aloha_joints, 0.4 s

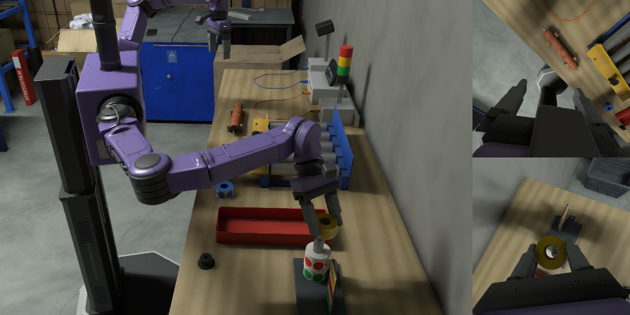R joints 98 79 91 88 -83 -112 -67, 519 -604 1020, 18 -49 -86, -94 -33 -1, 55. L joints 160 53 44 107 -11 -118 100, 424 273 1151, 0 0 -100, 35 -94 0, 94. Torso joints 718. Base. Camera 180 -1274 1649, 17 83 -53, 98 -20 0
[2.793, 0.925, 0.771, 1.863, -0.196, -2.066, 1.744, 1.00, 1.712, 1.383, 1.588, 1.538, -1.441, -1.962, -1.163, 0.58, 0.718, 0.000, 0.000, 0.000]

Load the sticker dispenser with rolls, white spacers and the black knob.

[2.794, 0.926, 0.771, 1.864, -0.197, -2.065, 1.744, 1.00, 1.713, 1.395, 1.579, 1.562, -1.428, -1.983, -1.120, 0.47, 0.718, 0.000, 0.000, 0.000]
